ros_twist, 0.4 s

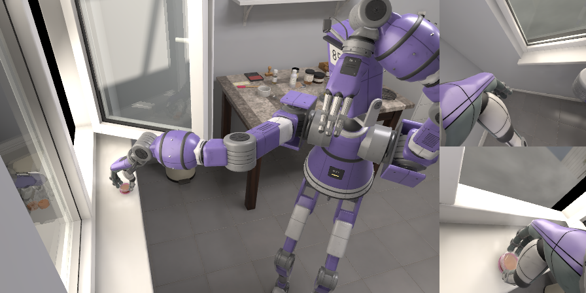R 470 -637 1008, 1 0 -100, 6 -100 0, 34, tips 15 24 124, 24 72 125, 5 73 125, -10 43 56. L 349 -42 1411, -15 -1 -99, -99 0 15, 96, tips 15 12 123, 21 -106 124, 4 -106 125, -13 -107 122. Camera 1041 20 1783, -72 -36 -59, -47 88 2

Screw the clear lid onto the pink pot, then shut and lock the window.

right_twist: {linear: {x: 0.005, y: 0.001, z: 0.000}, angular: {x: -0.01, y: 0.00, z: -1.28}}
right_gripper: {position: 0.019}
right_thumb: {thumb_x: 0.001, thumb_y: 0.003, thumb_z: -0.003}
right_index: {index_x: 0.000, index_y: 0.000, index_z: 0.000}
right_middle: {middle_x: 0.000, middle_y: 0.000, middle_z: 0.000}
right_ring: {ring_x: 0.000, ring_y: 0.000, ring_z: 0.000}
left_twist: {linear: {x: 0.000, y: 0.000, z: 0.000}, angular: {x: 0.00, y: 0.00, z: 0.00}}
left_gripper: {position: 0.096}
left_thumb: {thumb_x: 0.000, thumb_y: 0.000, thumb_z: 0.000}
left_index: {index_x: 0.000, index_y: 0.000, index_z: 0.000}
left_middle: {middle_x: 0.000, middle_y: 0.000, middle_z: 0.000}
left_ring: {ring_x: 0.000, ring_y: 0.000, ring_z: 0.000}
